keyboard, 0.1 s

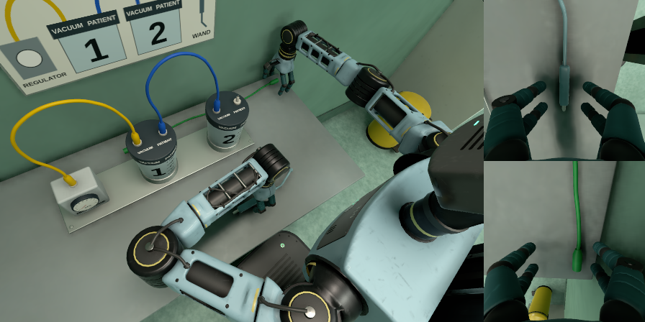R 243 793 788, -3 100 -2, -59 0 81, 83, tips 18 -49 132, 19 49 131, -19 50 131, -19 -50 131. L 140 765 290, 1 100 0, 54 -1 -84, 52, tips 18 34 131, 19 -34 131, -19 -34 131, -19 34 131. Base. Camera 831, 12 88 47, 99 -13 0

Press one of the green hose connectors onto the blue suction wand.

L> x1
